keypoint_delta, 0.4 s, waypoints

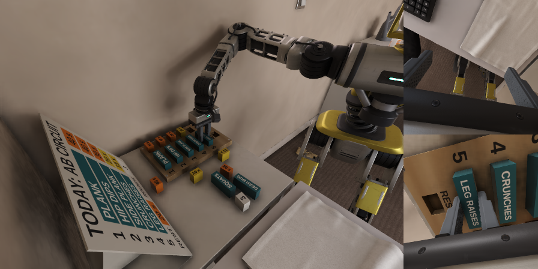R 7 481 621, -1 100 0, -77 -1 -64, 23. L 437 214 109, 0 100 0, -84 0 55, 110. Base. Camera 521, 0 60 80, 100 0 0

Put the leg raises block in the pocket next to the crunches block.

R500501500508500506492500494 B500500500
